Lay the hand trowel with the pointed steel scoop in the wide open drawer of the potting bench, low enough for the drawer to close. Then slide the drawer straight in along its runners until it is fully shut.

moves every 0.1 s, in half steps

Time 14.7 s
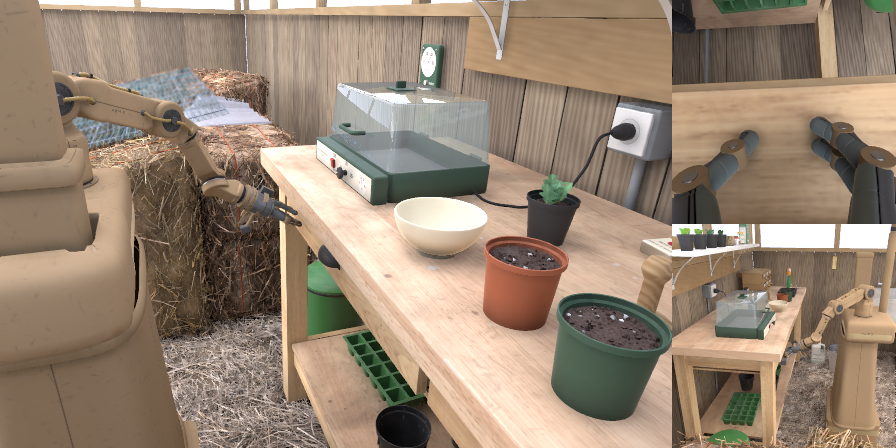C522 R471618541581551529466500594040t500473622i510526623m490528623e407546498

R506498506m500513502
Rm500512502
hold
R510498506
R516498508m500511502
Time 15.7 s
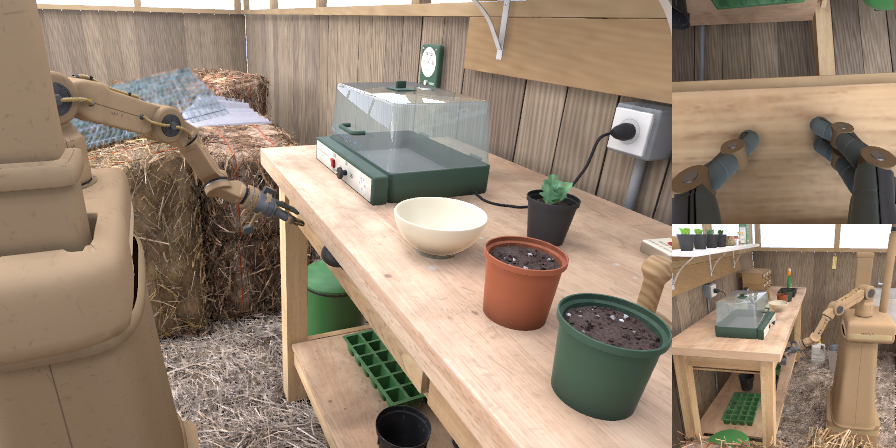C522 R472618542581550531464500593042t500473622i510526623m490532624e408549497

hold
Rm500505501
Rm500503501
Rm500502500
R500496502500504500500t500495500i500504500m500505500
R486496496t500490500i500510500m500511499
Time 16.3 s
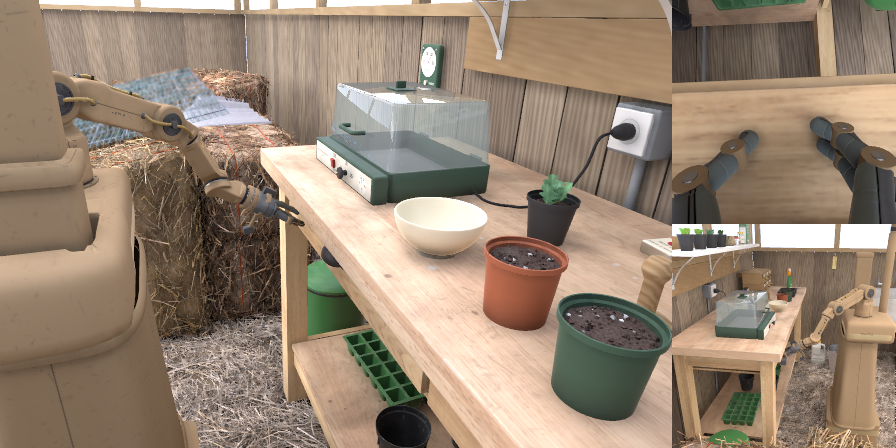C522 R472618541581550530466500594043t500472622i510527623m490533624e408548497

R466496490t500485500i500515500m500518498
R444494482t500482500i500518500
R430490477t500481500i500519500m500512499
R428484475t500480500i500519500m500512500
R434480477t500484500i500514500m500513500
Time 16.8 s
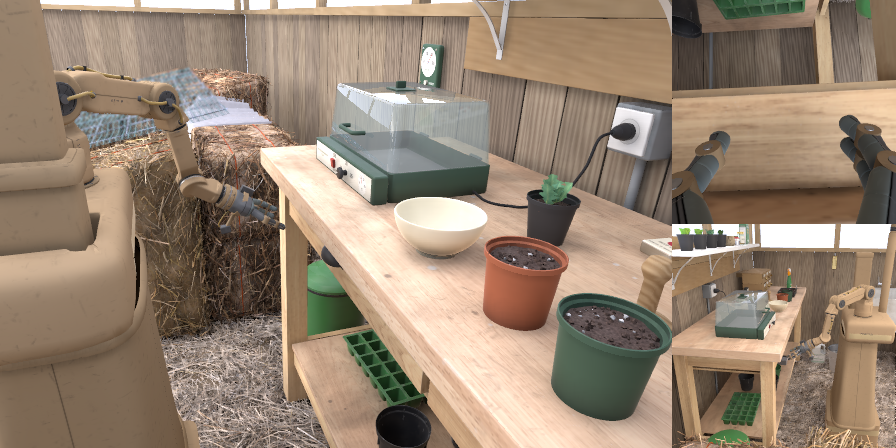C522 R457615536581550529466500594091t500447622i510552624m490554623e403537503

R450482482t500491500i500511499m500509500
R466486490t500495500i500506500
R484492496t500498500
hold
hold
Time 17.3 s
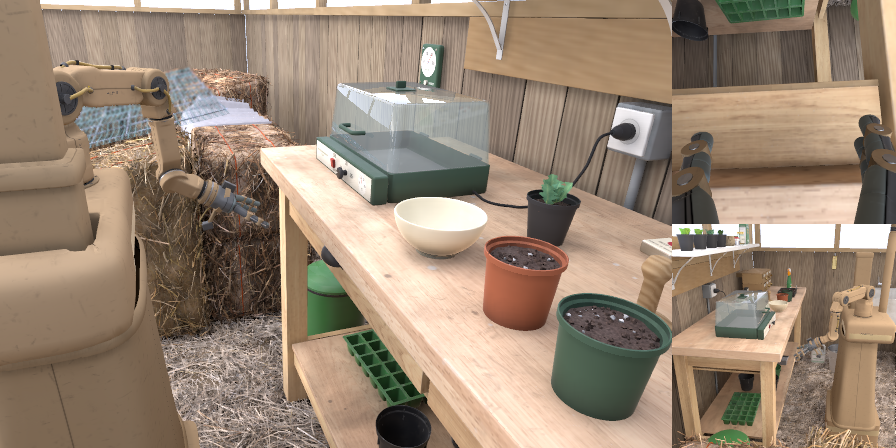C522 R449612533582550529466500594106t500436622i510563623m490563623e398532505

hold
hold
hold
hold
hold
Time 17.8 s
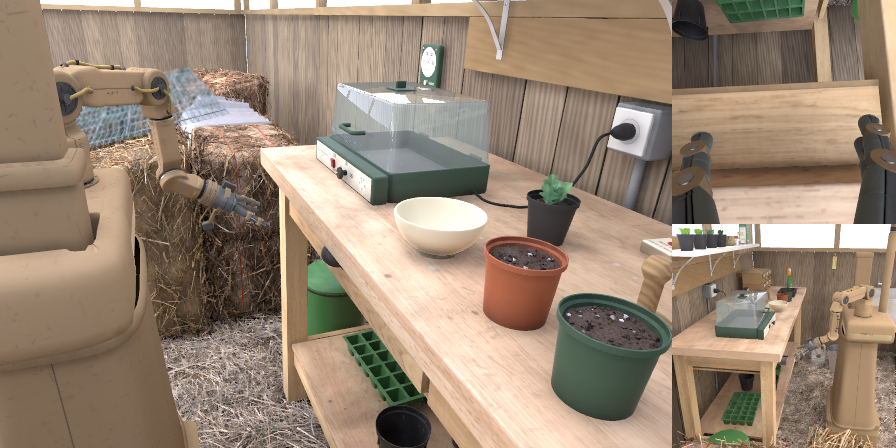C522 R449612533582550529466500594106t500436622i510563623m490563623e398532505

hold
hold
hold
hold
hold
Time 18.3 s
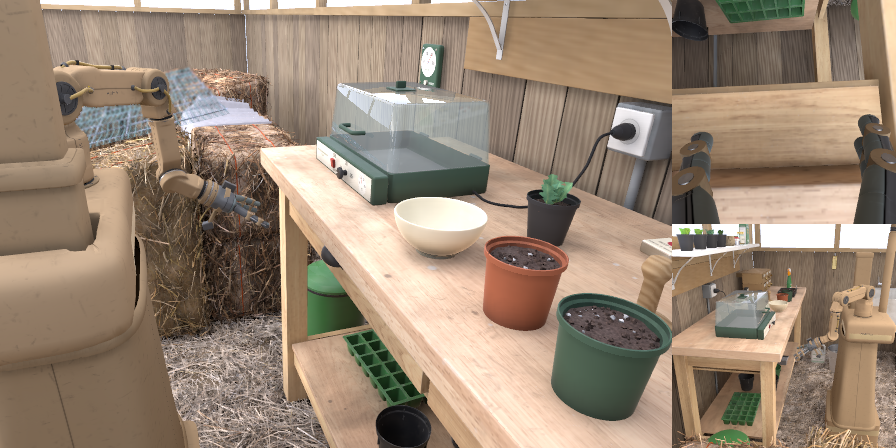C522 R449612533582550529466500594106t500436622i510563623m490563623e398532505

done
